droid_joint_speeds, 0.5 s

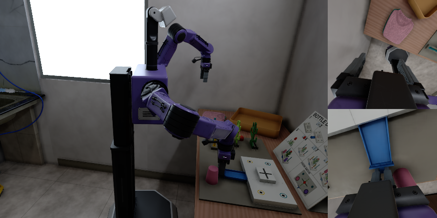R joints 123 77 34 126 -76 -79 84, 381 -321 29, 0 0 -100, -26 -97 0, 13. L joints 159 -15 -38 108 49 -79 -23, 428 402 292, 0 0 -100, 0 -100 0, 94. Torso joints 755. Base. Camera 71 -1102 639, 4 93 -37, 100 -3 3

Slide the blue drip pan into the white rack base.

[-0.05, -0.14, 0.05, -0.22, 0.10, 0.09, -0.26, 0.92, 0.00, 0.00, 0.00, 0.00, 0.00, 0.00, 0.00, 0.00, 0.000, 0.000, 0.000, 0.000]
